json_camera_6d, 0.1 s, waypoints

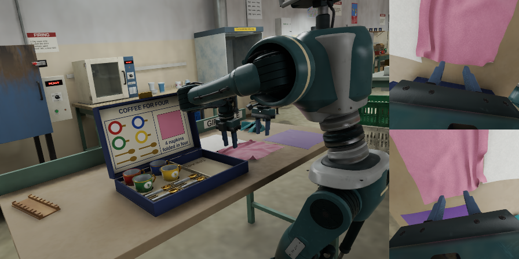R 339 14 1413, 1 98 19, -63 -14 76, 44. L 162 67 1275, 17 94 30, 64 13 -75, 44. Base. Camera 449, -10 -97 -24
{"right": {"position": [0.339, 0.014, 1.413], "rotation": [-0.773, 0.127, -0.622, -0.634, -0.136, 0.761], "gripper": 0.044}, "left": {"position": [0.162, 0.067, 1.275], "rotation": [0.746, -0.322, 0.583, 0.644, 0.128, -0.754], "gripper": 0.044}, "base": [0.000, 0.000, 0.000]}

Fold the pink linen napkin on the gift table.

{"right": {"position": [0.337, 0.030, 1.425], "rotation": [-0.773, 0.126, -0.622, -0.635, -0.135, 0.761], "gripper": 0.044}, "left": {"position": [0.162, 0.084, 1.285], "rotation": [0.747, -0.322, 0.582, 0.643, 0.128, -0.755], "gripper": 0.044}, "base": [0.000, 0.000, 0.000]}
